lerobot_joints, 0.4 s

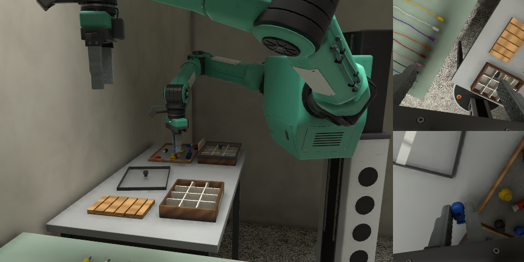R joints 106 49 -114 124 -88 74 54, 463 -205 76, 0 -1 -100, 33 -94 1, 17. L joints 124 46 -103 79 111 -106 34, 622 342 375, 0 0 -100, 0 -100 0, 110. Torso joints 556. Camera 508 1000 419, -10 -97 -22, -99 10 -1
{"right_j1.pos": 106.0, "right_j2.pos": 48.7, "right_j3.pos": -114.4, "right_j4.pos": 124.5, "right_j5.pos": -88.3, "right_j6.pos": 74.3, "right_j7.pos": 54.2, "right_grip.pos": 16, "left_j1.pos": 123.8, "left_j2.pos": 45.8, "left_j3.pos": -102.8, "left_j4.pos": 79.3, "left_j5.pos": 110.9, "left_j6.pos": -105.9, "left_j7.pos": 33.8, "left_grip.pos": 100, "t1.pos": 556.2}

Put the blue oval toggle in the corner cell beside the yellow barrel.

{"right_j1.pos": 104.2, "right_j2.pos": 37.1, "right_j3.pos": -111.6, "right_j4.pos": 122.2, "right_j5.pos": -87.3, "right_j6.pos": 73.2, "right_j7.pos": 19.2, "right_grip.pos": 0, "left_j1.pos": 123.7, "left_j2.pos": 45.9, "left_j3.pos": -102.8, "left_j4.pos": 79.4, "left_j5.pos": 110.9, "left_j6.pos": -105.8, "left_j7.pos": 33.8, "left_grip.pos": 100, "t1.pos": 556.5}
